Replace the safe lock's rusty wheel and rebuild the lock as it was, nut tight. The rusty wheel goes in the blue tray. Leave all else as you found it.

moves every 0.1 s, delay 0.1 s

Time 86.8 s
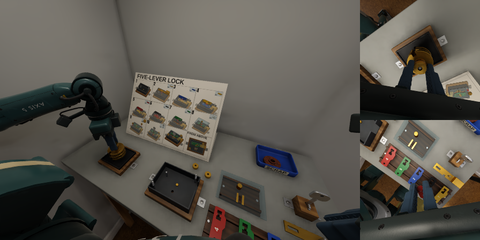C534 R553562266492598518592500540013e623521223 L438584328501600500475500597024e375543289 E524534

L499500500500553500500
L499500500500553500500
L499500500500553500500
L499500500500553500500
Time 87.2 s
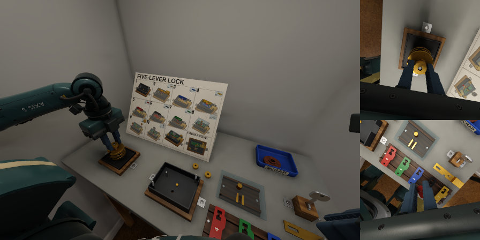C534 R553562266492598518592500540013e623521223 L438584328501600500552500586024e375542288 E524534

L499500500500553500500
L499500501500552500500
L499500501500552500500
L499500501500553500500
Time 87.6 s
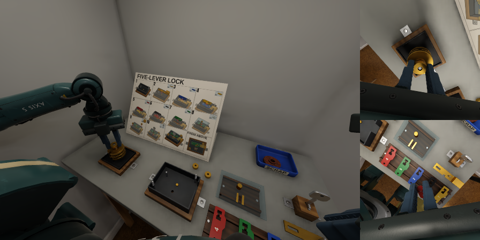C534 R553562266492598518592500540013e623521223 L438584328501600499597499524024e375542289 E524534

L499500501501553500500
L499500501501551500500
L499500500500547500500
L499500500500537500500
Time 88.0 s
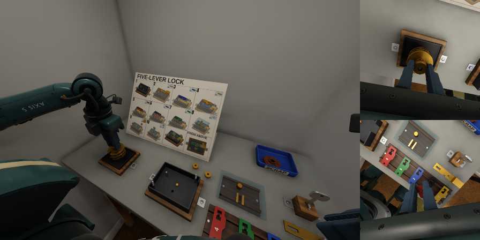C534 R553562266492598518592500540013e623521223 L438584328501600499587499450024e375542288 E524534

L500500500500526500510
L500500501500514500509
hold
L500500500
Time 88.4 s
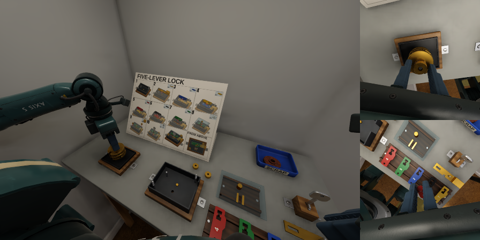C534 R553562266492598518592500540013e624521223 L438584329501600499566499425033e375542289 E524534

L500500499500498500500
L500500500500489500500
L500500500500478500500
L500500500500465500500e499502500
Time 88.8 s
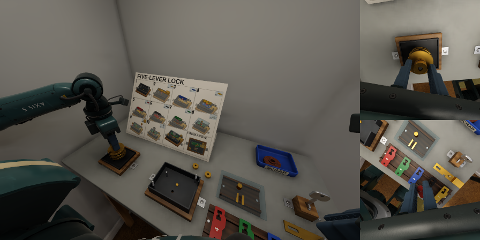C534 R553562266492598518592500540013e624521223 L438584328501600499574499433033e375542288 E524534

L500500500500455500500
L500500500500450500500
L500500500500448500500
L500500500500448500500
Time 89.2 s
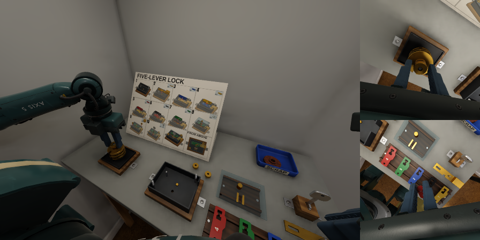C534 R553562266492598518592500540013e623520222 L438583328501600499600499493033e375542288 E524534

L500500500500447500500
L500500500500447500500
L500500500500447500500
L500500500500447500500
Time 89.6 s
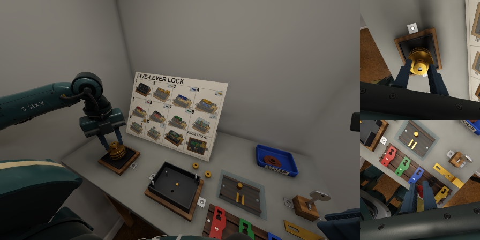C534 R553562266492598518592500540013e623520223 L438583328501600500575500566033e375542288 E524534

L500500500500447500500
L500500500500447500500
Re501500500 L500500500500447500500e500503500
L500500500500447500500
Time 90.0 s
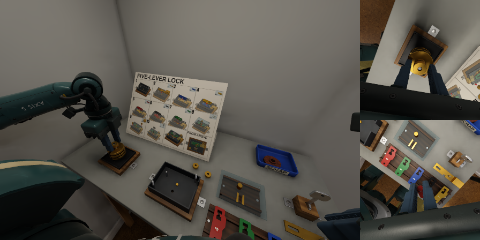C534 R553562266492598518592500540013e623520223 L438583328501600499506501600033e375541288 E524534

L500500500501448500500
L500501500500448500500
L500500500500447500500
L500499500500447500500
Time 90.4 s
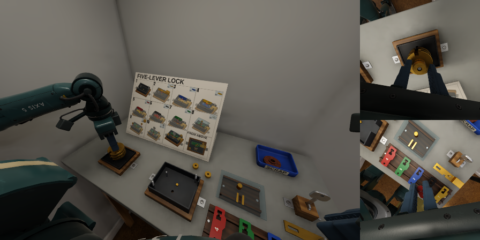C534 R553562266492598518592500540013e624521223 L438584329501600500434501575033e375542288 E524534

L500500500500447500500
L500500500500447500500
L500500500500447500500
L500500500500447500500
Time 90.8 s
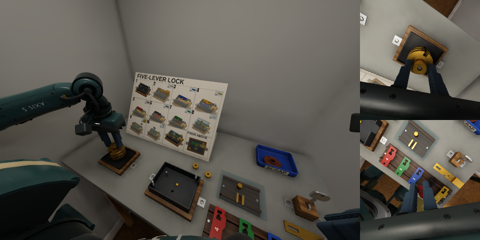C534 R553562266492598518592500540013e624521223 L438583328501600500400501506033e375542289 E524534

L500500500500447500500
L500500500500447500500
L500500500500447500500
L500500500500447500500
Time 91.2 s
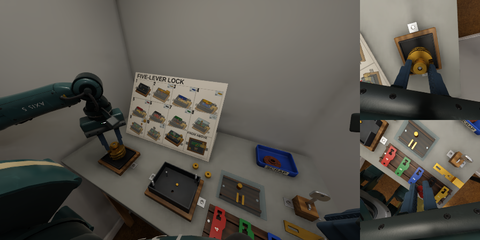C534 R553562266492598518592500540013e624521223 L438584328501600500426500433033e375542289 E524534

L500500500500448500500
L500500500500449500500
L500500500500453500500
L500500500500463500500e500503501
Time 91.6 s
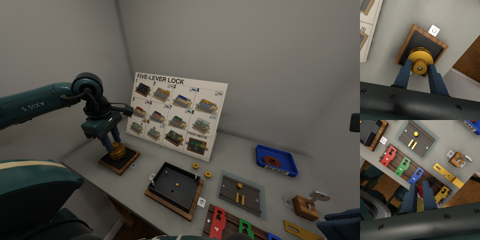C534 R553562266492598518592500540013e624521223 L438584328501600500493500400033e375542288 E524534

L500500500500474500500
L500500500500486500500
hold
hold
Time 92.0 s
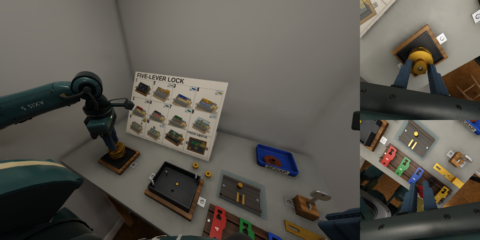C534 R553561266492598518592500540013e623520223 L438583328501600500526499403033e375542289 E524534

L500500500500500500467
hold
hold
hold
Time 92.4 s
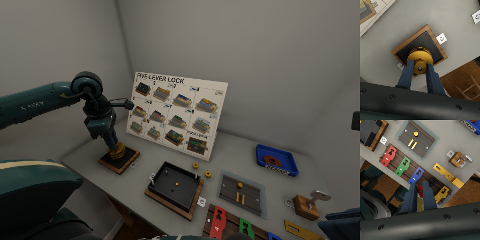C534 R553561266492598518592500540013e623520223 L438583328501600500526499403025e375542289 E524534

L500500500500502500500
L500500500500511500500
L500500500500522500500
L500500500500535500500
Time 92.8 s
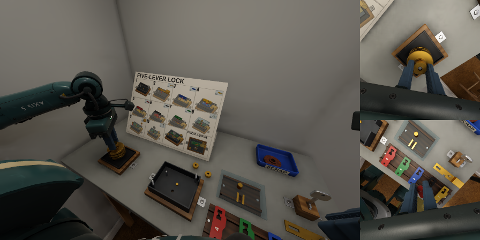C534 R553561266492598518592500540013e623520223 L438583328501600500515499401025e375542289 E524534

L500500500500545500500
L500500500500550500500
L500500500500552500500
L500500500500553500500
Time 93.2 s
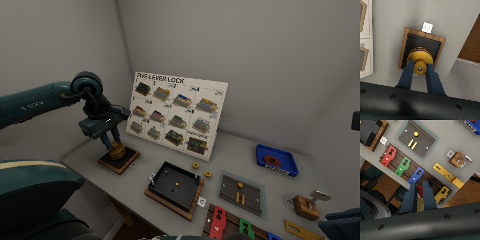C534 R553561266492598518592500540013e623520223 L438583328501600500450500413025e375541289 E524534

L500500500500553500500
L500500500500553500500
L500500500500553500500
L500500500500553500500
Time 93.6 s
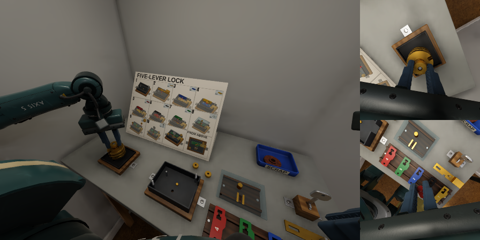C534 R553561266492598518592500540013e623520223 L438583328501600500403501475025e375541289 E524534

L499500500500553500500
L499500500500553500500
L499500500500553500500
L499500500500553500500
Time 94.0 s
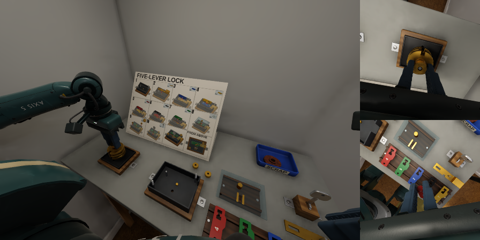C534 R553561266492598518592500540013e623520223 L438583328501600500414501551025e375541288 E524534

L499500500500553500500
L499500500500553500500
L499500500500553500500
L499500500500553500500
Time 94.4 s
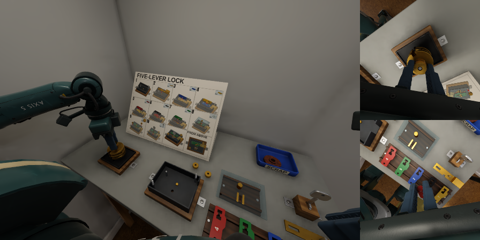C534 R553561266492598518592500540013e623520223 L438583328501600500476501597025e375541288 E524534

L499500500500552500500
L499500500500552500500e499502500
L499500500500553500500
L499500501500553500500
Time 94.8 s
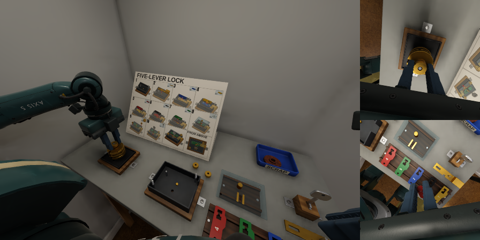C534 R553561266492598518592500540013e623520223 L438583328501600499551500586025e375541288 E524534

L499500501500553500500
L499500501500553500500
L499500501500553500500
L499500501500553500500
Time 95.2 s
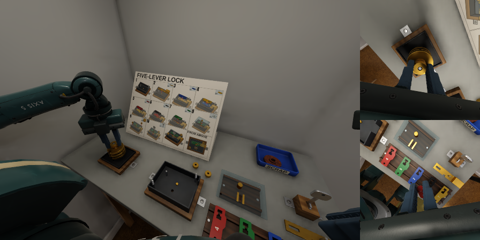C534 R553561266492598518592500540013e623520223 L438583328501600499597499524025e375541289 E524534

L499500501500552500500
L499500501500551500500
L500500501500547500500
L500500501500537500500
